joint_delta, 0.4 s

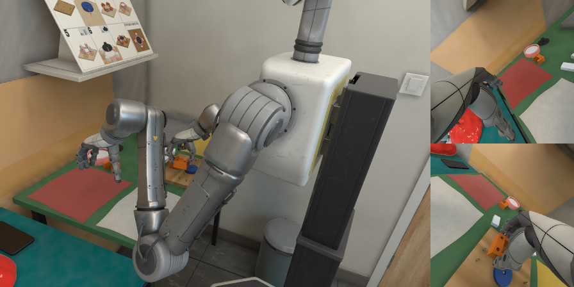R joints 28 36 -68 136 4 -92 67, 447 -68 86, 1 0 -100, 96 28 1, 47, tips 13 18 134, 26 80 135, 7 81 135, -11 47 60. L joints 14 20 -11 143 13 -115 28, 487 263 196, 0 0 -100, -100 0 0, 104, tips 9 10 133, 25 -112 135, 6 -113 135, -11 -113 131. Torso joints 760. Base. Camera -118 771 696, 40 -79 -46, -86 -50 10

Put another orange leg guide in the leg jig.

R467456469475431454547485t502521496i499491499m499489497r500499500 L500500500499500501500500 B500500500
